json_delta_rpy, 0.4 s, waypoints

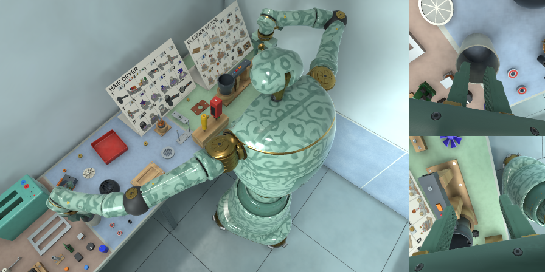R 399 -283 1046, 0 0 -100, -99 -14 0, 58. L 326 752 891, 0 -1 -100, -56 -83 1, 19. Base. Camera -239 529 2029, 41 -29 -86, -62 -78 -4

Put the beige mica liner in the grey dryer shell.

{"right": {"position": {"x": 0.1, "y": 0.2, "z": 0.0}, "rotation": {"roll": 0.3, "pitch": -0.1, "yaw": 0.5}}, "left": {"position": {"x": 2.0, "y": -1.1, "z": -23.3}, "rotation": {"roll": 0.1, "pitch": 0.4, "yaw": 0.1}}}
